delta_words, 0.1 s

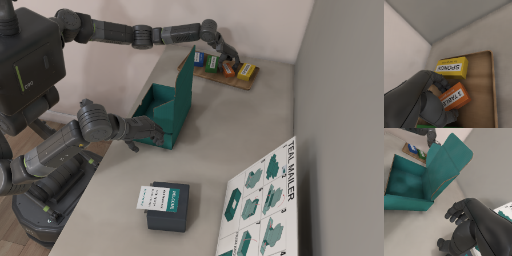R -113 713 639, 13 99 11, 77 -17 62, 45, tips 15 17 124, 21 77 126, 4 76 125, -13 77 122, -28 80 109. L 199 855 1238, -1 100 -1, -97 -1 -25, 38, tips 15 -20 124, 23 -73 125, 6 -73 125, -10 -41 59, -21 -40 54. Base. Camera 1674, 3 71 70, 100 -4 0

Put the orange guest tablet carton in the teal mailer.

R right 0t500500500i500501500m500500500r500500500l500500500 L right 0 close 15t501489498i500505499m500506499r500499497l500499498 B500500500
